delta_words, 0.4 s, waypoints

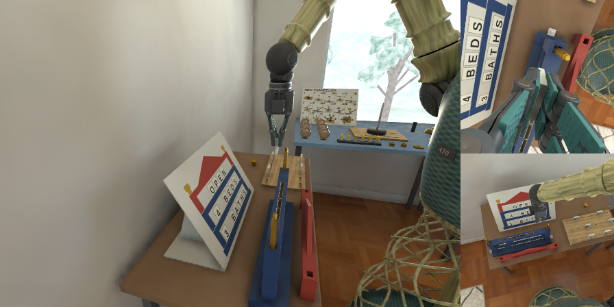R 145 229 656, 2 100 1, 96 -1 -28, 7. Camera 515, -1 39 92, 100 2 0

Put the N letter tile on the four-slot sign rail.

R right 6 down 43 near 71 tipnear 1 close 7
